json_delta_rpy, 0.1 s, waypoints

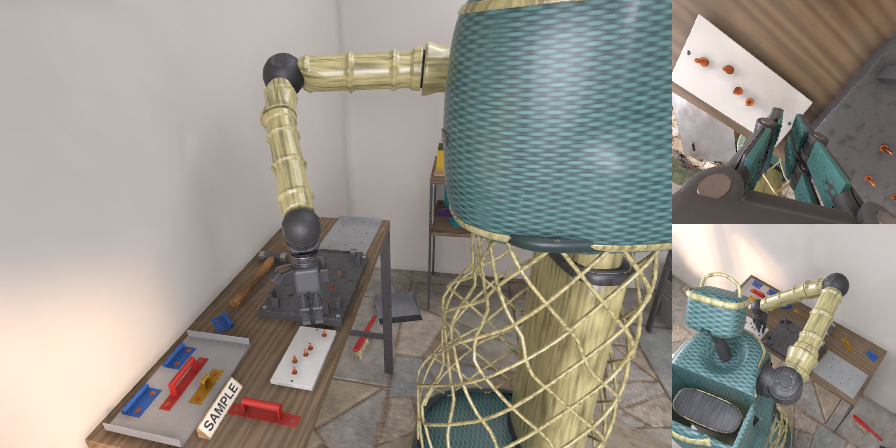R 524 120 69, 0 -1 -100, 12 -99 1, 15. Base. Camera 383 909 664, 8 -91 -41, -100 -5 -8

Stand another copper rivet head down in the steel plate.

{"arm": {"position": {"x": -3.2, "y": 12.0, "z": -15.2}, "rotation": {"roll": 0.1, "pitch": -0.2, "yaw": -0.1}}, "base": {"forward": -0.5, "left": 0.0, "turn_left": 0.0}}
